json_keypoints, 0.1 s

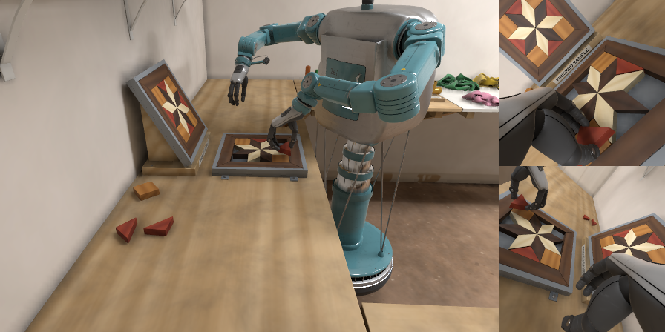R 414 -277 142, 0 0 -100, 81 59 0, 44, tips 15 17 124, 21 76 125, 4 76 125. L 403 49 71, -9 5 -99, -85 51 10, 29, tips 15 -25 124, 21 -67 125, 4 -70 125. Base. Camera 959 889 519, -40 -79 -47, -89 45 0
{"right": {"points": [413.9, -277.0, 262.3, 388.6, -295.7, 142.2, 440.2, -258.2, 142.4], "thumb": [14.8, 17.3, 124.4], "index": [21.4, 76.3, 125.2], "middle": [3.6, 75.8, 125.4]}, "left": {"points": [413.4, 42.8, 190.2, 381.7, 61.5, 73.4, 423.6, 36.4, 68.3], "thumb": [15.3, -24.6, 124.2], "index": [20.8, -67.3, 125.1], "middle": [3.7, -70.0, 125.4]}, "base": [0.0, 0.0, 0.000]}

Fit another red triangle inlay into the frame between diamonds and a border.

{"right": {"points": [413.9, -277.1, 262.1, 388.7, -295.6, 142.0, 440.1, -258.3, 142.2], "thumb": [14.8, 17.4, 124.4], "index": [21.4, 75.8, 125.1], "middle": [3.7, 75.9, 125.3]}, "left": {"points": [394.7, 7.4, 185.8, 367.3, 23.0, 68.8, 396.6, 5.9, 64.6], "thumb": [16.2, -36.5, 121.6], "index": [20.3, -60.3, 123.5], "middle": [3.9, -65.3, 123.8]}, "base": [0.1, 0.2, 0.000]}
